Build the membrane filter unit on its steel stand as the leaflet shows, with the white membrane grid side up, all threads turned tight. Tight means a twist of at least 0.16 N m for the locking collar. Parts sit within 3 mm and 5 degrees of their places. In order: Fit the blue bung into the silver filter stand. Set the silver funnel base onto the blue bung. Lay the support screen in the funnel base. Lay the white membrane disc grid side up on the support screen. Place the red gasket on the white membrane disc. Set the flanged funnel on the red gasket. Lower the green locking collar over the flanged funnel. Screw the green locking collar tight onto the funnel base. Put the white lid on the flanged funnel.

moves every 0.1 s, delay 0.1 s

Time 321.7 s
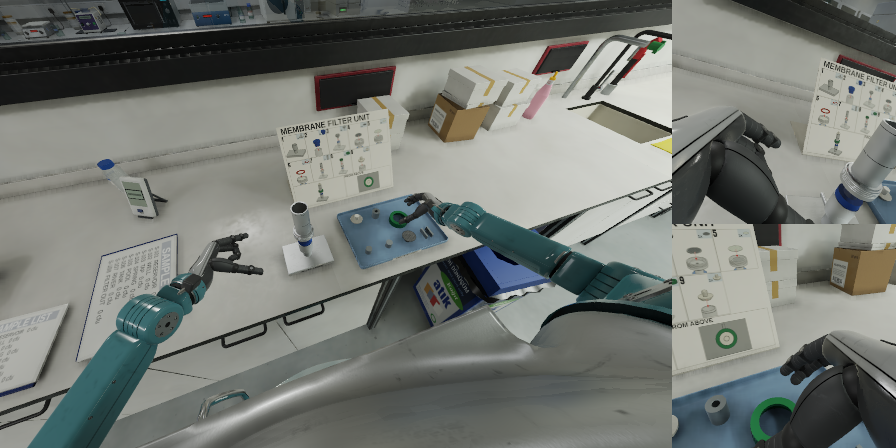C552 R560645375441576527541500591082t515499625i521595626m504595625e607584277 L444621321575550543549500413072t515512623i516394624m506456574e400604209

R512520506
R504512502500501499500
hold
hold
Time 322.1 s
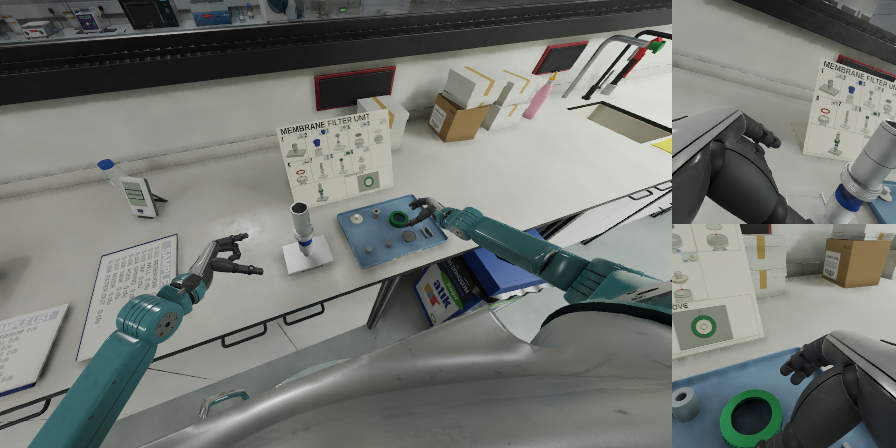C552 R563651376442577527543500590082t515499625i521595626m504595625e605586279 L444621321575550543549500413072t515512623i516394624m506456574e400604209

hold
R495505502
R491511504
R487515506
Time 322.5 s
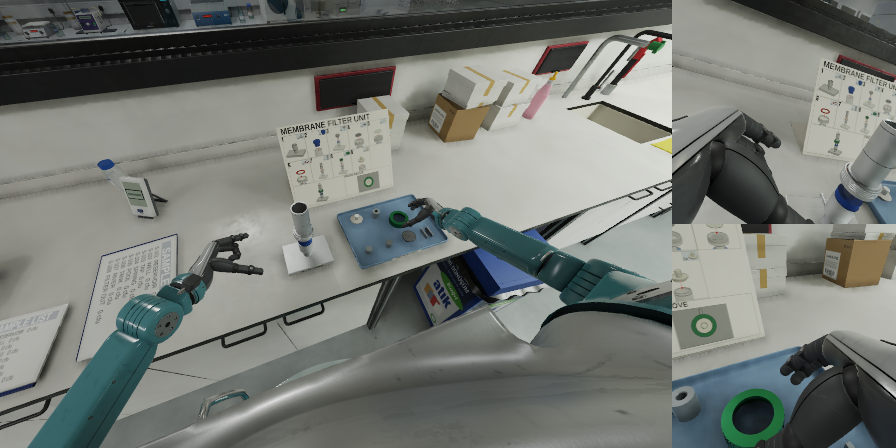C552 R562652377442577527543500590082t515499625i521595626m504595625e604587279 L444621321575550543549500413072t515512623i516394624m506456574e400604209

R487515506
R489513504
R493508503
R497504502
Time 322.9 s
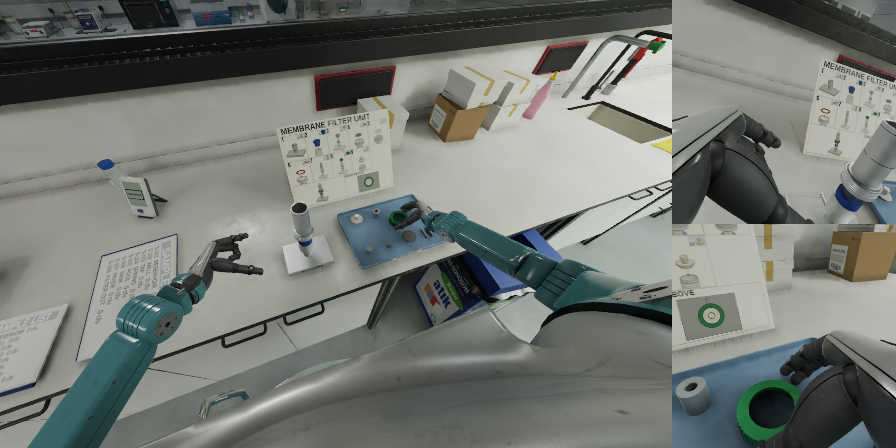C552 R557658379442577527543500590082t515499625i521595626m504595625e597591281 L444621321575550543549500413072t515512623i516394624m506456574e401604209

hold
R500501500
Rm500501500
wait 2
Rt500504500i500497500m500495500
hold
Rt500504500i500497500
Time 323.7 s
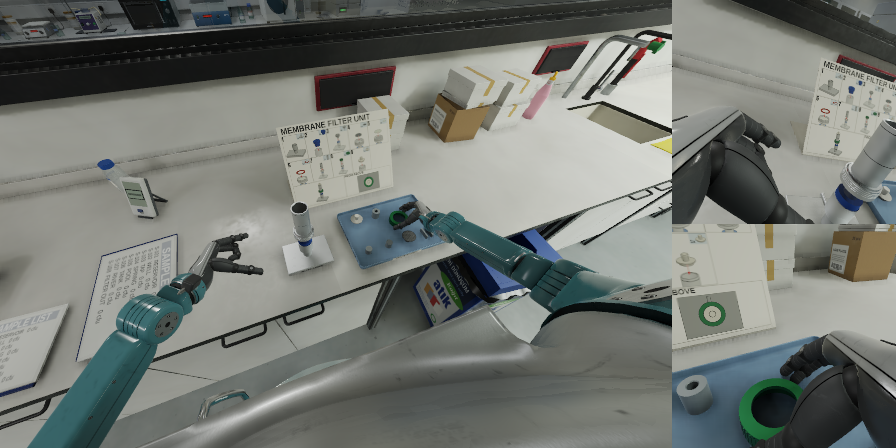C552 R557658379442577528543500590078t515501625i521593626m505593625e596592282 L444621321575550543549500413072t515512623i516394624m506456574e400604209

Rt500504500i500497500m500495500
Rt500504500i500496500m499495500
Rt500504500m499495500
Rt500504500i500496500m499495500
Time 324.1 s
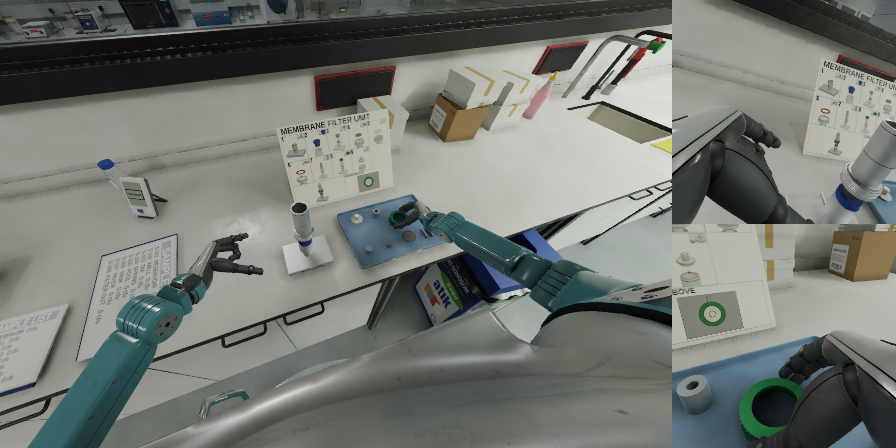C552 R557658379442577528543500590069t515505625i521589626m504588625e596592282 L444621321575550543549500413072t515512623i516394624m506456574e400604209

Rt500504500m500495500
Rt500499500i500496500m500499500
Ri500496500
Rt500502500i500500499m500499500
Rt501510500i500498500m500497500
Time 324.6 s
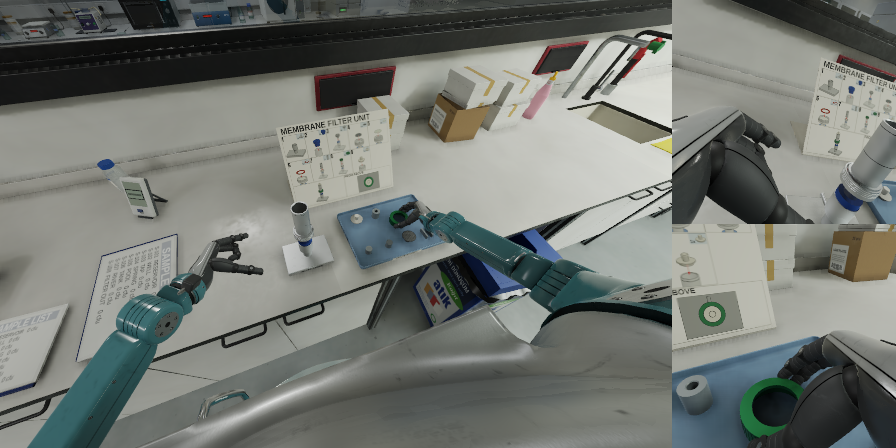C552 R557658379442577528543500590066t515505625i521585626m504586625e596592282 L444621321575550543549500413072t515512623i516394624m506456574e400604209

Rt501516499i500494500m500495500
Rt501517499i500491500m500494499
R500496500i499489500m500492500
R500487500t500516499m500491499
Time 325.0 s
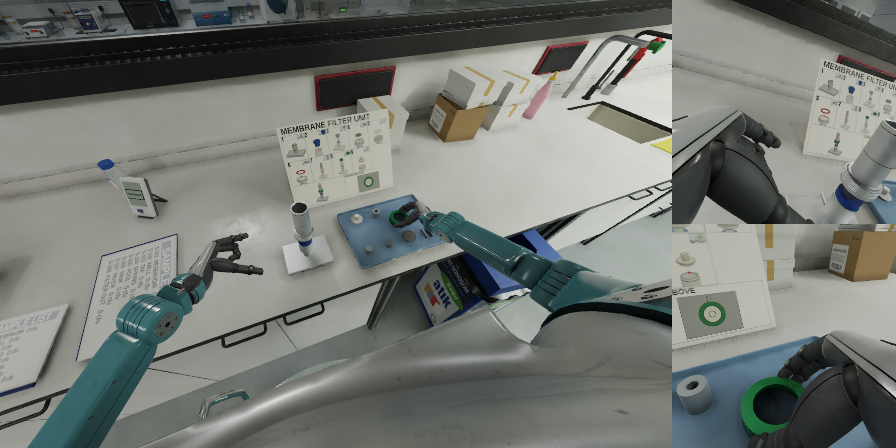C552 R557658379442577528543500590062t515509624i521586625m505586625e596592282 L444621321575550543549500413072t515512623i516394624m506456574e400604209

R499474500m500492499
R497463499500498500500
R492455498500493500500
R485450496500488500500
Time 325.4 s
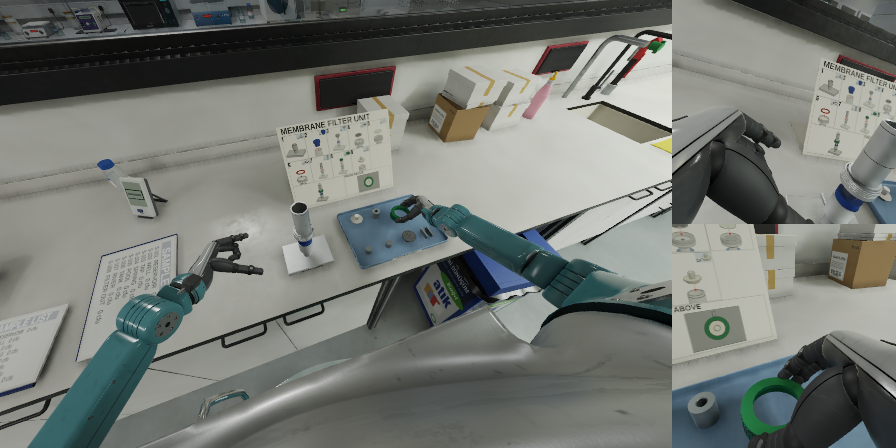C552 R556649379442577527542500591062t515508625i521585626m504585625e601589281 L444621321575550543549500413072t515512623i516394624m506456574e400604209

R480453494500484501500e522459515
R476460492500482501500e517460517
R475467491500481500500e510466517
R475473491500480500500e504474516
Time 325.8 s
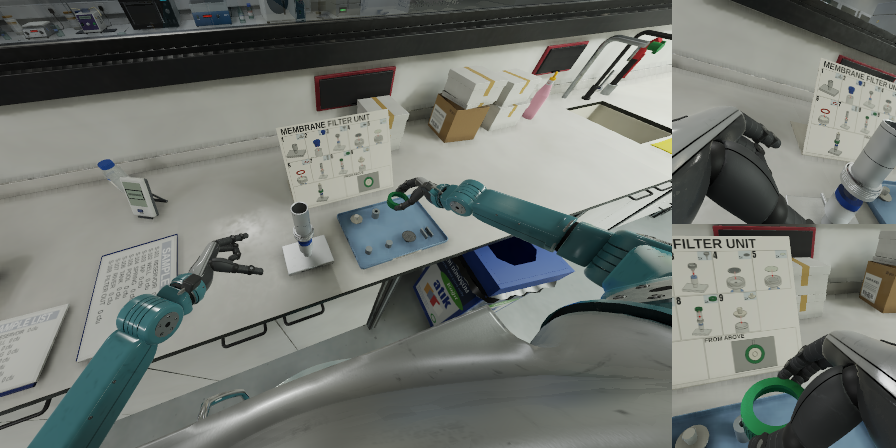C552 R548630376437577515523500597062t515508625i521585626m504585625e610574286 L444621321575550543549500413072t515512623i516394624m506456574e400604209

R475477492500480500500e499482514
R474481493500480500500
R473483493500480500500
R473485492500480501500
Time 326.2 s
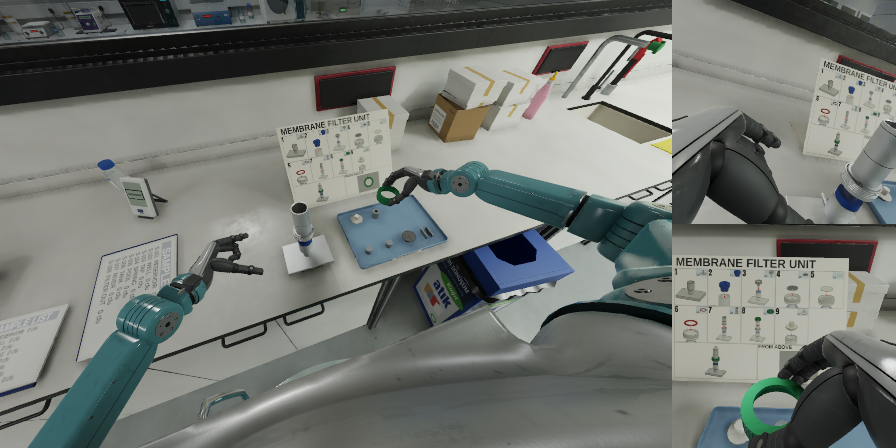C552 R537620372436577497494500600062t515508625i521585626m504585625e610566292 L444621321575550543549500413072t515512623i516394624m506456574e400604209

R473485492500480501500
R473485492500480500500
R473486492500480500500
R474487492500480500500
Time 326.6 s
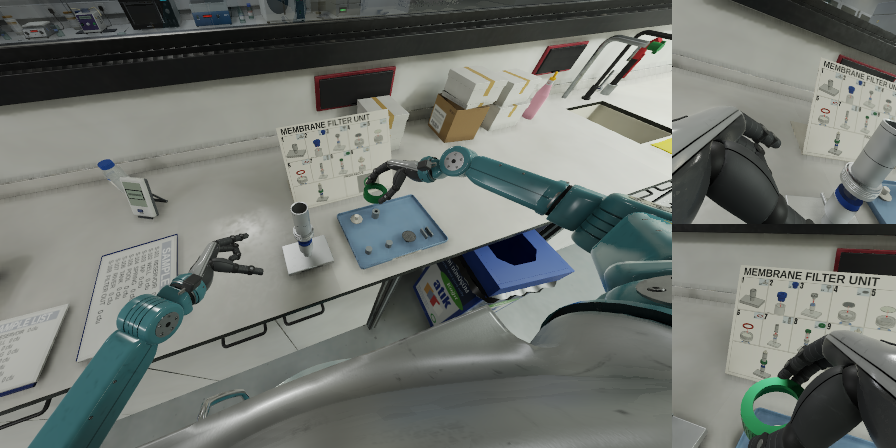C552 R526614368440577478466500594062t515508625i521585626m504585625e604568297 L444622321575550543549500413072t515512623i516394624m506456574e400604209

R474486492500480500500
R473486492500480500500
R472486492500481500500
R472487492500481500500
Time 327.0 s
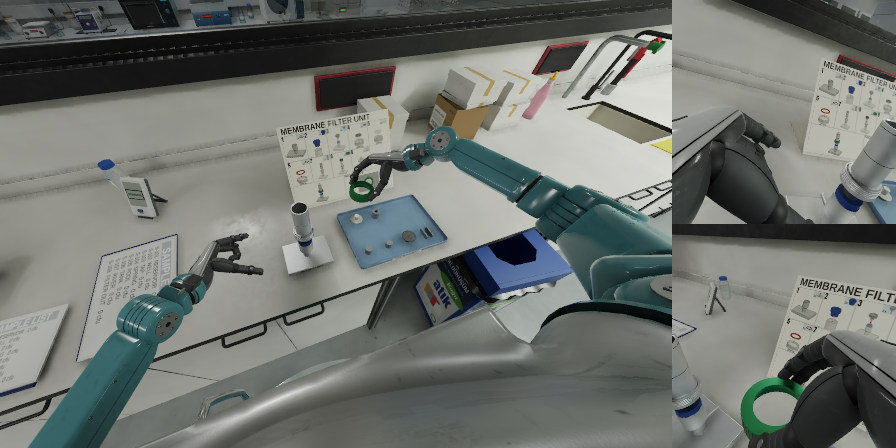C552 R515608364449577462440500580062t515508625i521585626m504585625e595571304 L444622321575550543550500413072t515512623i516394624m506456574e400604209

R473487492500481500500
R473487491500480500500
R473486491500480500500
R472486491500481500500
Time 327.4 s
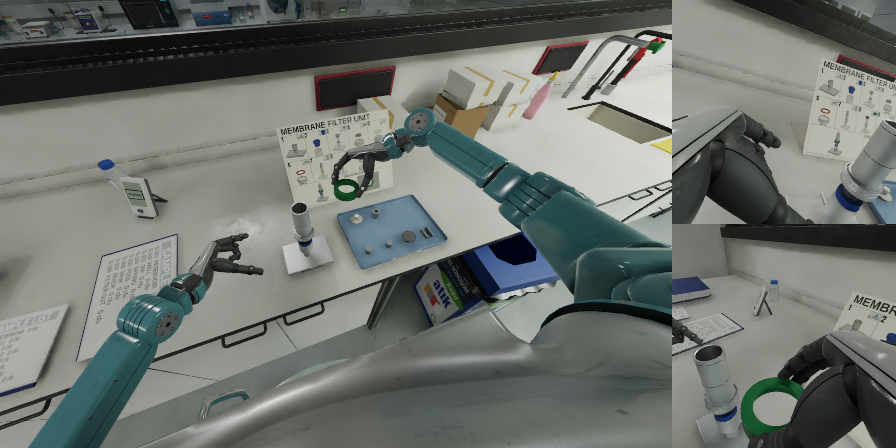C552 R504603360462577449420500560062t515508625i521585626m504585625e582571312 L444622321575550543550500413072t515512623i516394624m506456574e400604209

R473487492500482499500
R475488492500483499500
R479490493500485500500
R484492495500489500500
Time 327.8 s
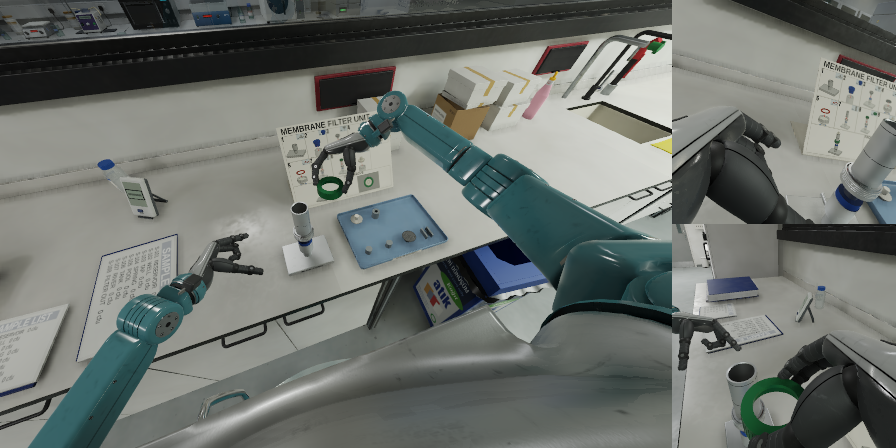C552 R493597356477577440407500536062t515508625i521585626m504585625e566567319 L444622321575550543550500413072t515512623i516394624m506456574e401604209

R491495497500494500500
R497498499
R500500500500499500500
hold
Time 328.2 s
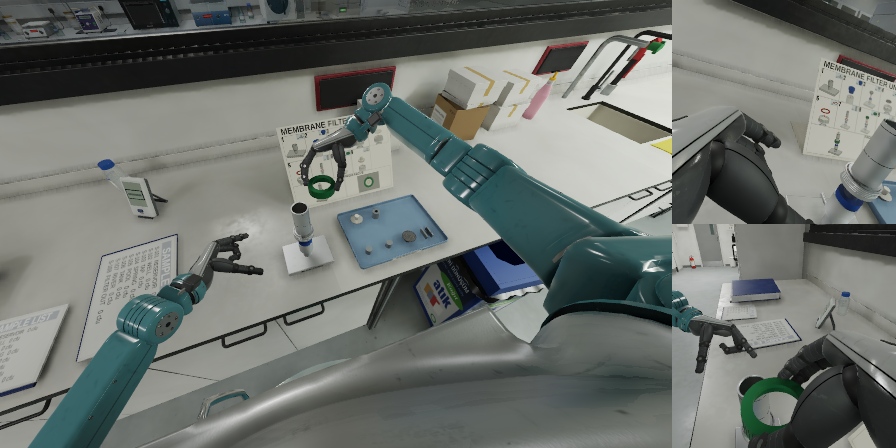C552 R489595355484577438403500525062t515508625i521585626m504585625e559564321 L444622321575550543549500413072t515512623i516394624m506456574e401604209

hold
hold
R493500495
R486500490
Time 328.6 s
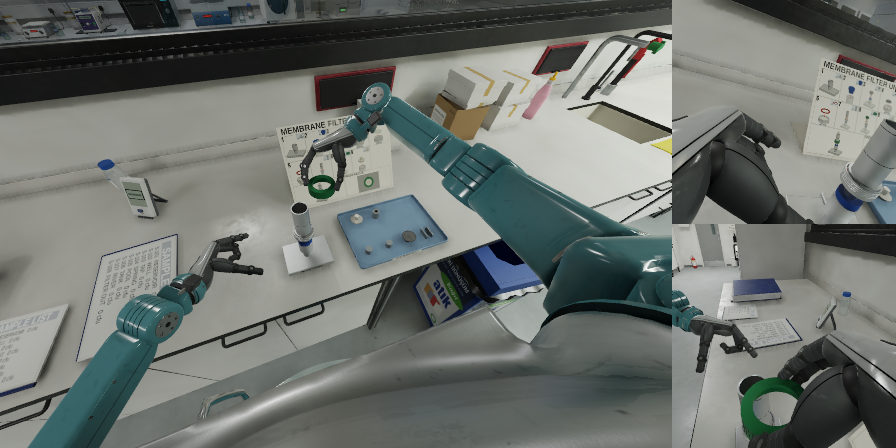C552 R489595355484577438403500525062t515508625i521585626m504585625e558564321 L444622321575550543549500413072t515512623i516394624m506456574e401604209

R479501484501500500500t499517498i501490499e500505499
R474502481e499505498
R475505481
R479508484
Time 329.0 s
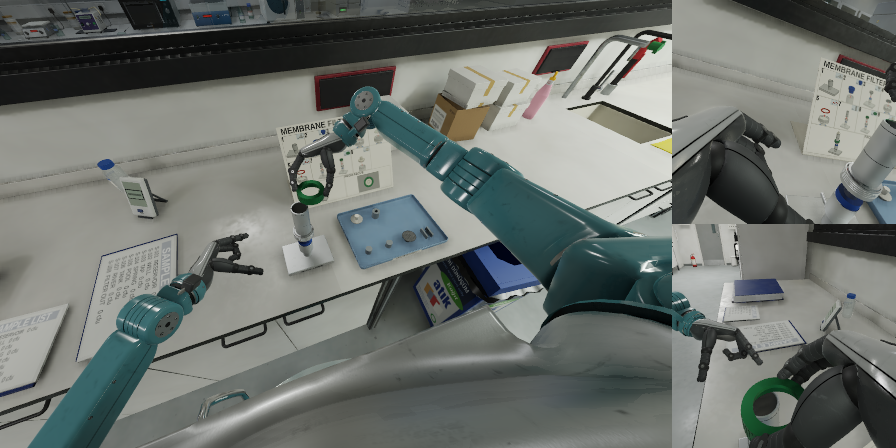C552 R481595349484577439403500525062t514508624i522585625m504585625e558566321 L444621321575550543549500413072t515512623i516394624m506456574e400604209

R487512491
R495513497t502517499i499491500
R500514500
R500512500
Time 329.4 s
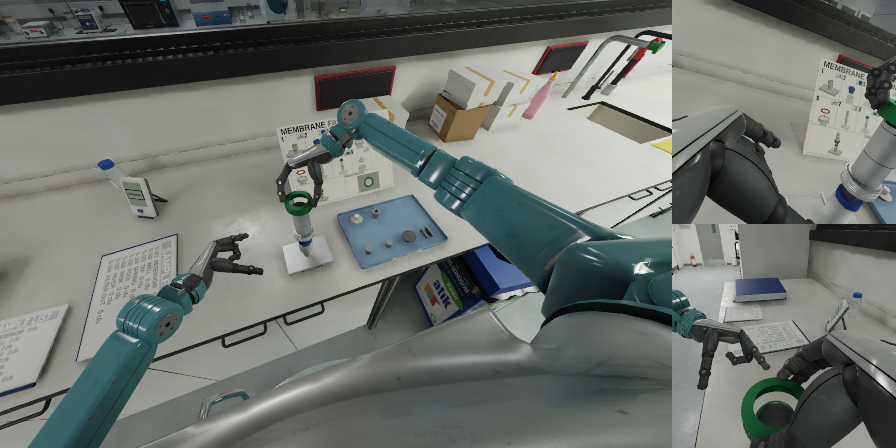C552 R475600345484577439403500525062t514508624i522585625m504585625e556570319 L444621321575550543549500413072t515512623i516394624m506456574e401604209

R500507500
hold
R500500500501500500500
hold
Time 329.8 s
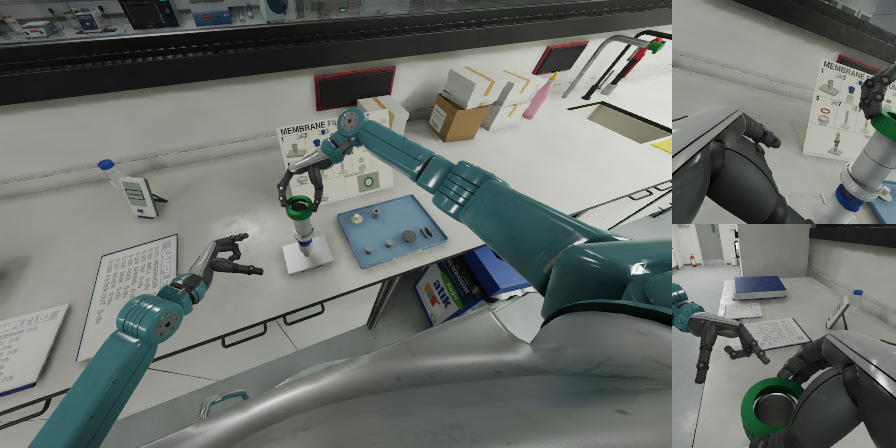C552 R475603345484577439403500525062t514508624i521585626m504585625e555570319 L444621321575550543549500413072t515512623i516394624m506456574e401604209

hold
R500502500 L503503501501499498500t500497501i500502501
R500503500 L506507504503498496500t500492501i500508501
R500505499 L511511507506497493500t500489501i500511501
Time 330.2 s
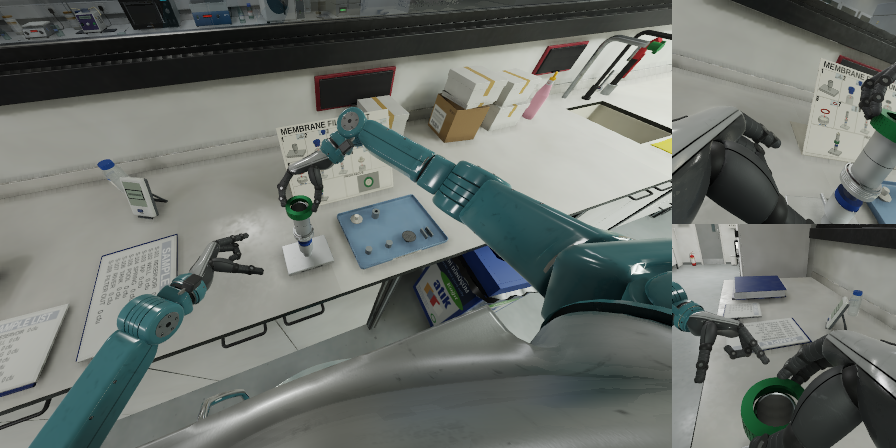C552 R475603345484578439403499525062t514508624i521585626m504585625e556570319 L445622321576549543550500413071t515512623i516395624m506456574e401605209

R500508499t503517499 L515515510508496490500t500489500i500512500
R500513500 L518518511509494488500t500488500i500513500
R500517500 L519520513509493486500t500488500i500514500
R500519500 L521520514510493486500t500486500i500514500
